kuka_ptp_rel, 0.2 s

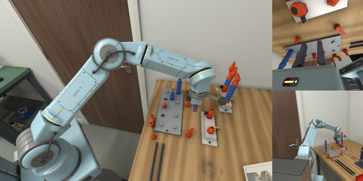R joints -5 55 -44 74 -122 -73 33, 660 -200 112, 4 -6 -100, -81 -59 1, 30. Torso joints 585. Camera 263 -406 633, 35 64 -69, 81 -57 -12

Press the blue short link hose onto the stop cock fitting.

PTP_REL {A1 -7.04, A2 -1.69, A3 -1.26, A4 4.59, A5 -1.63, A6 5.31, A7 -2.46}
GRIP(38.2)
